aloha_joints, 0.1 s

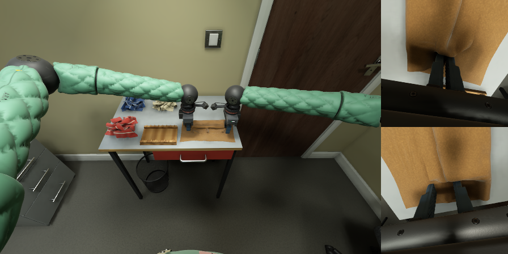R joints 78 48 -95 111 77 -80 -26, 707 -195 814, -1 0 -100, 100 0 -1, 30. L joints 89 28 -108 104 84 -72 -12, 713 9 815, 0 0 -100, -100 0 0, 6. Torso joints 658. Base. Head 0 46. Camera 145 -2 1417, 69 0 -72, 0 -100 0
[1.556, 0.488, -1.893, 1.823, 1.466, -1.252, -0.218, 0.05, 1.367, 0.835, -1.663, 1.930, 1.350, -1.393, -0.446, 0.27, 0.658, 0.000, 0.000, 0.000, -0.001, 0.800]

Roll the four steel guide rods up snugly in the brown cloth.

[1.556, 0.488, -1.893, 1.823, 1.466, -1.252, -0.218, 0.06, 1.369, 0.838, -1.646, 1.943, 1.349, -1.407, -0.316, 0.27, 0.658, 0.000, 0.000, 0.000, 0.000, 0.800]
